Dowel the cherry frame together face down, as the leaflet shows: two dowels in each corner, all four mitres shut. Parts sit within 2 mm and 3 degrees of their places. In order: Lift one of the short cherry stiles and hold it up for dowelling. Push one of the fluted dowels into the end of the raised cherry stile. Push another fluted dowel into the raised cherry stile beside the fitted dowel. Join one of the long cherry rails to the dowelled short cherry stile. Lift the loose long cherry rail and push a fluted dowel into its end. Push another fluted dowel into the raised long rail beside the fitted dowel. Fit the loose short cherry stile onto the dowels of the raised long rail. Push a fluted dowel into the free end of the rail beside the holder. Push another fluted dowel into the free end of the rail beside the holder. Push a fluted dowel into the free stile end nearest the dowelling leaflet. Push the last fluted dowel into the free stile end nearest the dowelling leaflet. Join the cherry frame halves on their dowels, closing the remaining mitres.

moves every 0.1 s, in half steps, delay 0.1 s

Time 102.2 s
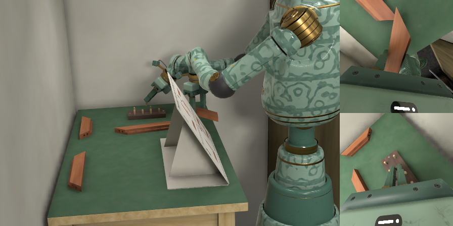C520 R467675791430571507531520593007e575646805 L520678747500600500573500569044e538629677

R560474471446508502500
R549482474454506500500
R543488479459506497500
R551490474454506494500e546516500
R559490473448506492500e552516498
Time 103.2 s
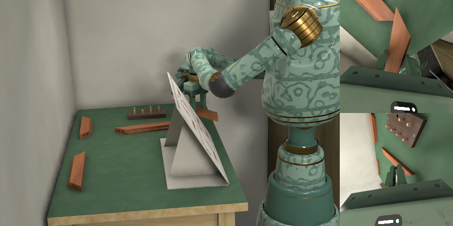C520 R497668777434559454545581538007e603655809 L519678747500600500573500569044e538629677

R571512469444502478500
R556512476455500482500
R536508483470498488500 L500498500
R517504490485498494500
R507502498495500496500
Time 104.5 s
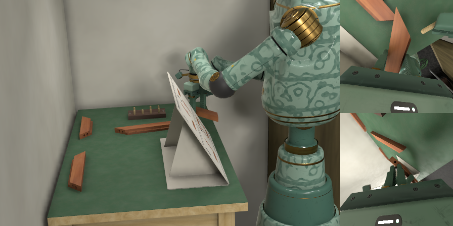C520 R513671770443544431561579500007e617656809 L520678747500600500573500569044e538629677

hold
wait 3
R483510495500498500500
R463520490
R462522488500498500500
R472516488500498500500
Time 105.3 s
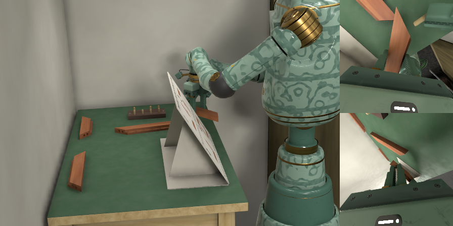C520 R508673769444544430561579501007e612656808 L520678747500600500573500569044e538629677

R488508492e485504486
R497502497
hold
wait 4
R501498498
R502498494
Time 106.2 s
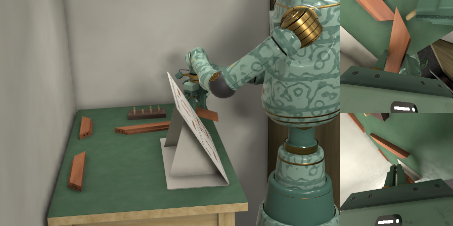C520 R505675768444544430561579501007e608657806 L520678747500600500573500569044e538629677

R503498490
R503500490
R500500492
R500498492
R500498492
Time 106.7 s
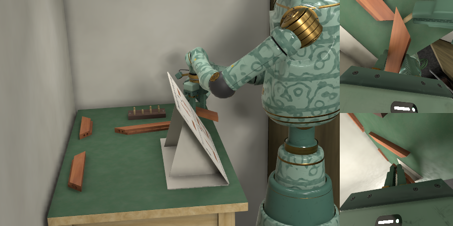C520 R505675766444544430561579501007e608657805 L520678747500600500573500569044e538629677

R500500492
R501500490
R501500488
R501500488
R501498488
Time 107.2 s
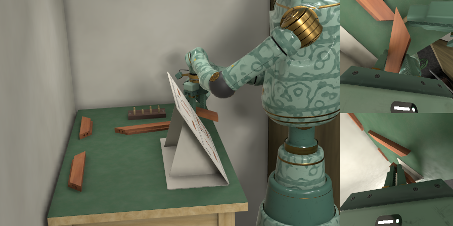C520 R505675763444544430561580501007e608657804 L520678747500600500573500569044e538629677

hold
R501500496
hold
hold
hold
R501498498499500502510
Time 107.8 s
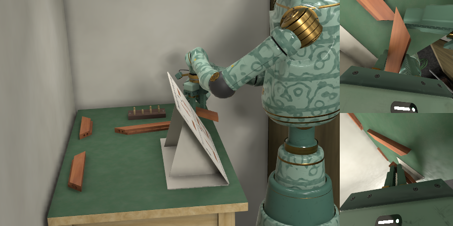C520 R505675762444544430561580501007e608658803 L520678746500600500572500569044e538629677

R501498498499500502509
R501498498500500500500
hold
hold
hold
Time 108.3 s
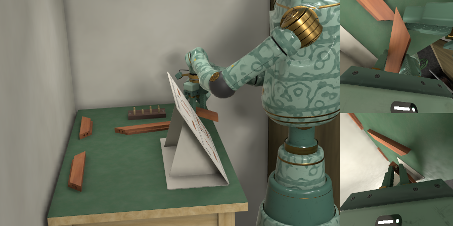C520 R505675762444544430560580501016e609658803 L520678746500600500572500569044e538629677

R513490514
R519482530504500501506
R497486541521498508500
R464494542539498515500e470494512
R426506544562496523500e438494498
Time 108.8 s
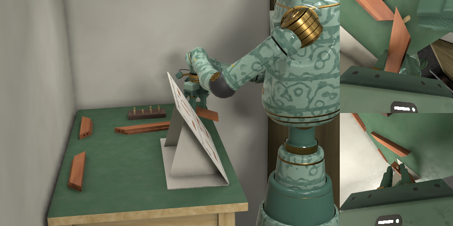C520 R504672769441550437556582514022e608656807 L520678747499600500573500569044e538629677

R398514547580494526500e415490491
R384516551589492524500e399482489
R381516555592490519500e394472486
R383514555592488513500e391462483
R386510552591486508500e392452479
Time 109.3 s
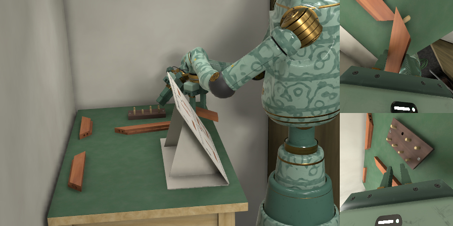C520 R474677783433572481537554576022e581650805 L520678747499600500573500569044e538629677

R398508549586488505500e401448475
R412504540574490502500e414450472
R436500530554492500500e436458476
R459500520535494501500e460470481
R481498509518498501500
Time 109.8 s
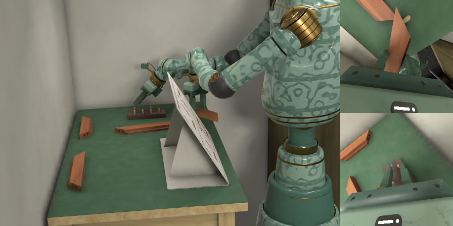C520 R454679793433572517529505596022e563639800 L520678746500600500573500569044e538629677

hold
hold
hold
hold
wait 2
R500514500
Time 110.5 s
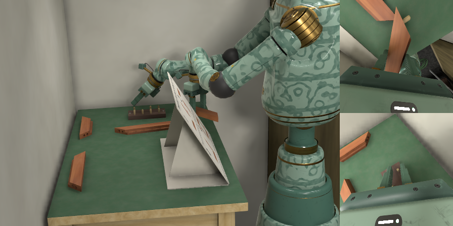C520 R452679794432571520529500596022e560637798 L520678747500600500573500569044e538629677

R500528500
R502530501
R502524499
R502514499
hold
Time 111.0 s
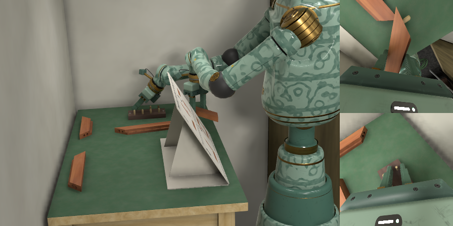C520 R452685794432571520529500596022e560637797 L520678747500600500573500569044e538629677

R500498500500498500500
R500498500500498500478
hold
hold
hold
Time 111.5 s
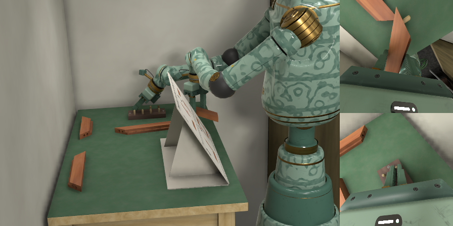C520 R452685794432571520528500596007e560637797 L520678747500600500573500569044e538629677

hold
hold
R500486500
R500472500
R502468501
R504472499498502501500
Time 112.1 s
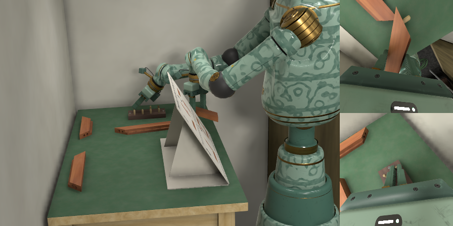C520 R452683794432571519528500596007e560637798 L520678747500600500573500569044e538629677

R521476491485504502500
R544474483468506504500
R571466474447510506500
R590462466432512506500
R585466469435510503500
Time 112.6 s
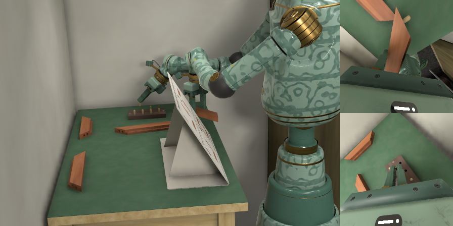C520 R464674789430571502533530590007e575647804 L520678747500600500573500569044e538629677

R571476474444508499500
R565484474449506497500e561526504
R568488473448506494500
R570490471446506492500
R571492474447506490500
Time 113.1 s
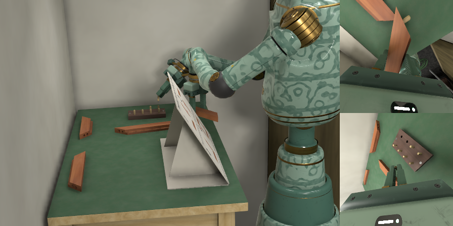C520 R483668781430566471540569561007e593654806 L520678746500600500573500569044e538629677

R567494475449504488500e559512506
R567500475450504484500e559510504
R583508469442502478500e571508507
R597514464433500473500e581506506
R577522467440500475500
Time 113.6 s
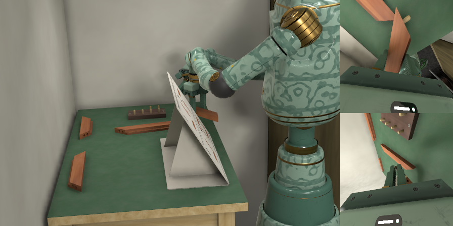C520 R501668775437556447551582525007e606656807 L520678746500600500573500569044e538629677

R542528474456500480500
R506528477476500489500
R485524479
R485512488
R495504496501500498500
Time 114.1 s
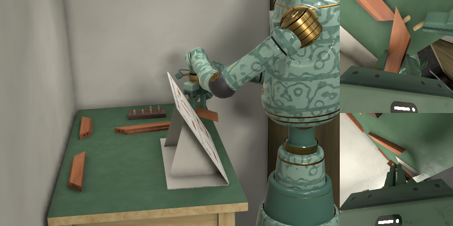C520 R510675767444543429562578498007e613657805 L520678746500600500573500569044e538629677

R502500501
R502500501500500500500
hold
hold
hold
hold
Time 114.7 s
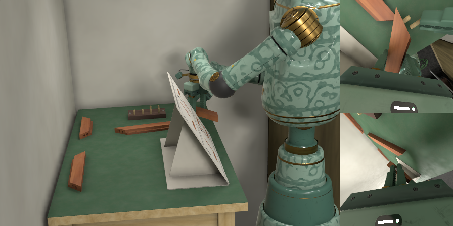C520 R509675767444544430563578498007e613657805 L520678747500600500573500569044e538629677

hold
R501498498
R500498494
R500496492
R500496492
R500498492
hold
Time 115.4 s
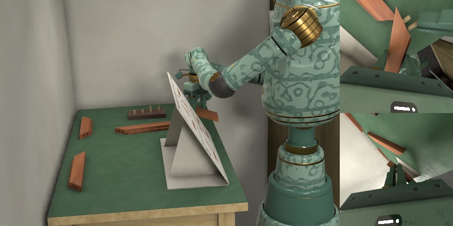C520 R509675766444544430563578498007e613657804 L520678747500600500573500569044e538629677

R502500494
R502500494
R500498492
R501498490
R501498490
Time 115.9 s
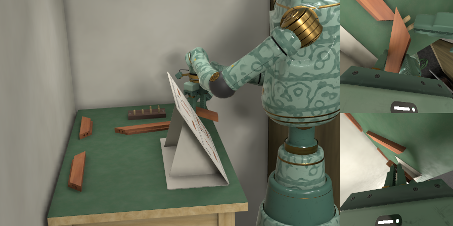C520 R509675764444544430563578498007e613658803 L520678746499600500573500569044e538629677

R501500490
R501500490
R501500490
R500498492
hold
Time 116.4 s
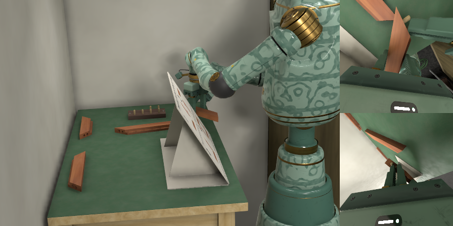C520 R509675762444544430563578498007e612658802 L520678746500600500573500569044e538629677

R501498496
hold
hold
R501498498498500499510
R501498498498500499509
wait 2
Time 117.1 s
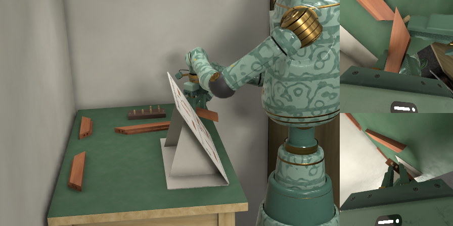C520 R509675762444544430563578498016e612658802 L520678746500600500572501569044e538629677

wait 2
R515490514e513498506
R523480531499502498540e521494520
R508480546499512479540e500490537
R484484550499524456536e465486546 L502498499
R463492546500534438500e427480547 L504500493
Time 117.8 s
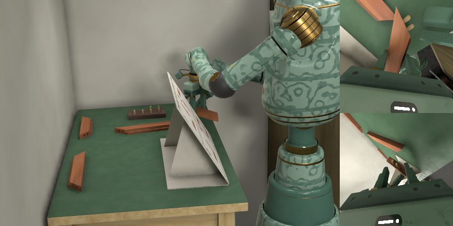C520 R512672767444547432568573495056e614657806 L520678747500600500573500569044e538629677

R450496538501542430500e404474540 L509500484
R454500525502542438500e409474523 L518500474
R466502509503536451500e426480505 L522498466
R473506499505532460500 L528498460
R471508492506534462500 L533500453
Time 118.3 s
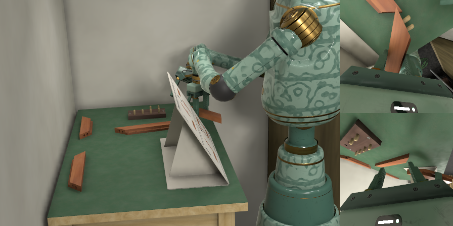C520 R501671776457575449590529467063e593651813 L523678742499600500573501569044e538631671

R467510485509540461500 L535500449499500498500e507512450
R466510478509544459500 L532500451
R471508476509540465500 L529500456
R476508475510536472500 L526500464
R473514462514544471500 L520498472
